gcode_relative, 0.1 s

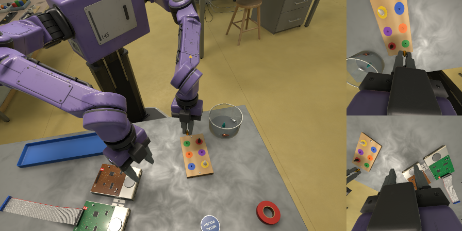R 642 -300 164, 14 3 -99, 18 -98 0, 50. L 602 -83 74, 7 -12 -99, -84 -54 0, 11. Camera 899 -361 643, -51 39 -76, 69 72 -10

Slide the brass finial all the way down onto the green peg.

T2 G91 G1 X1.0 Y-2.6 Z0.1 A0.0 B0.1 C4.1 S6.9
